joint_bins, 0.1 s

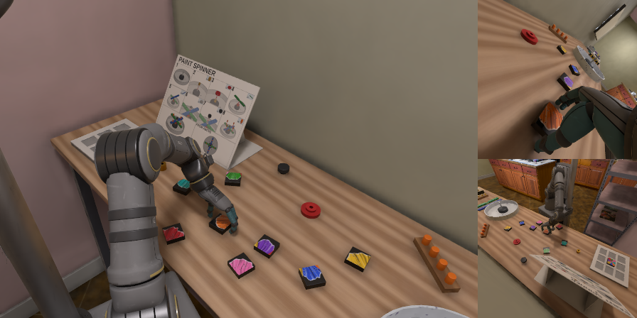R joints -73 34 -21 98 -20 72 133, 347 260 859, 0 0 -100, 34 -94 0, 69, tips 13 -1 105, 18 80 106, 3 79 105. Torso joints 499. Base. Camera 24 -311 1556, 44 67 -60, 85 -53 2

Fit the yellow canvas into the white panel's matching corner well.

128 127 128 128 128 129 128 217 128 128 128 128 128 128 128 128 128 128 128 128 128
